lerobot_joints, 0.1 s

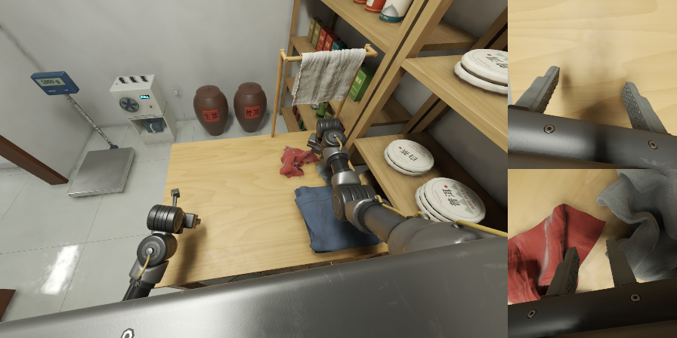R joints 35 10 3 60 1 -86 31, 651 -399 863, 16 -13 -98, -63 -78 0, 34. L joints -4 12 -23 118 10 -91 0, 416 206 854, 33 1 -94, -24 -97 -9, 78. Torso joints 868. Base. Head -9 54. Camera 122 -11 1553, 58 -9 -81, -15 -99 0
{"right_j1.pos": 34.9, "right_j2.pos": 9.9, "right_j3.pos": 2.9, "right_j4.pos": 60.3, "right_j5.pos": 0.7, "right_j6.pos": -85.5, "right_j7.pos": 30.8, "right_grip.pos": 31, "left_j1.pos": -4.5, "left_j2.pos": 11.5, "left_j3.pos": -22.9, "left_j4.pos": 117.5, "left_j5.pos": 10.5, "left_j6.pos": -91.4, "left_j7.pos": 0.2, "left_grip.pos": 71, "t1.pos": 867.7, "forward.pos": 0.0, "left.pos": 0.0, "turn_left.pos": 0.0, "pan.pos": -8.5, "tilt.pos": 54.4}

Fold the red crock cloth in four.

{"right_j1.pos": 36.1, "right_j2.pos": 10.0, "right_j3.pos": 2.9, "right_j4.pos": 55.4, "right_j5.pos": 0.6, "right_j6.pos": -81.7, "right_j7.pos": 30.7, "right_grip.pos": 29, "left_j1.pos": -4.5, "left_j2.pos": 11.5, "left_j3.pos": -22.9, "left_j4.pos": 117.5, "left_j5.pos": 10.5, "left_j6.pos": -91.3, "left_j7.pos": 0.2, "left_grip.pos": 71, "t1.pos": 867.7, "forward.pos": 0.0, "left.pos": 0.0, "turn_left.pos": 0.0, "pan.pos": -8.6, "tilt.pos": 54.3}
